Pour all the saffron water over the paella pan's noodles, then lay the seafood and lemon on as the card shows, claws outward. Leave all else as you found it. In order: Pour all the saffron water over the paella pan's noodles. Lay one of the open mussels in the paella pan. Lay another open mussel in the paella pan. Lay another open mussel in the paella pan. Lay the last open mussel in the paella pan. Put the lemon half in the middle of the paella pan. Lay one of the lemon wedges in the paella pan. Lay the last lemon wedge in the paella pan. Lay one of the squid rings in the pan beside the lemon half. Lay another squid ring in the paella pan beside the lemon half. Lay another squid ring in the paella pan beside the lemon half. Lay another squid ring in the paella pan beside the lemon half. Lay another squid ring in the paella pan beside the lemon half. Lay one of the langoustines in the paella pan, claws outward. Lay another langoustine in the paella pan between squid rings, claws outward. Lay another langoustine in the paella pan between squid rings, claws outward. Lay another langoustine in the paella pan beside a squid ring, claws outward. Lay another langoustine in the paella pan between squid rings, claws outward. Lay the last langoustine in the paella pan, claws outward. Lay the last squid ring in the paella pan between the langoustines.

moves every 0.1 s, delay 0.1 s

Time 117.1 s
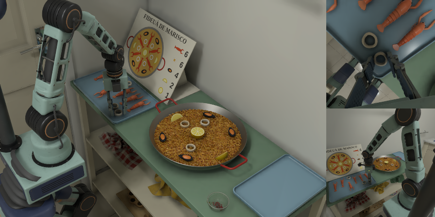C538 R454776595500600500598500519036e425643541

R513467491
R525468484
R535474477
R540482473
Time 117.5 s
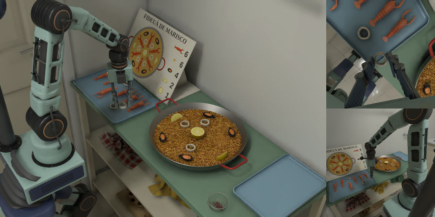C538 R464761588500600500598500519036e419639532

R542489472
R543494471
R544497470
R544500470
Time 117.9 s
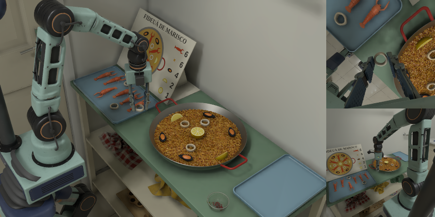C538 R482758576500600500598500519036e424640530

R544501470
R544503470
R543507471
R541511473
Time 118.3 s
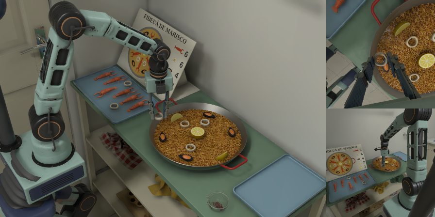C538 R499758565499600500598501519036e431642530

R536515476
R528520481
R518523488
R508523495
